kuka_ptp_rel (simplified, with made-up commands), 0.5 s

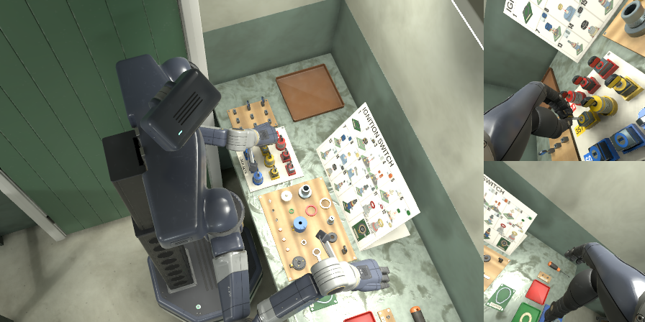R joints 92 80 -47 103 85 -97 5, 381 -446 445, 0 0 -100, 100 0 0, 96, tips 15 -12 123, 21 106 124, 4 106 125, -13 107 122, -28 104 102. L joints -24 -23 -6 118 -39 -70 29, 339 181 90, 4 36 -93, -100 -1 -4, 1, tips 15 -39 124, 24 -55 125, 6 -55 125, -10 -42 56, -22 -42 51. Torso joints 708. Base. Camera 23 -690 1838, 11 42 -90, 96 -29 -2

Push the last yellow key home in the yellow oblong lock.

L: PTP_REL {A1 0.05, A2 -0.19, A3 0.05, A4 -1.04, A5 -0.26, A6 1.01, A7 0.75}
L: GRIP(0.0)
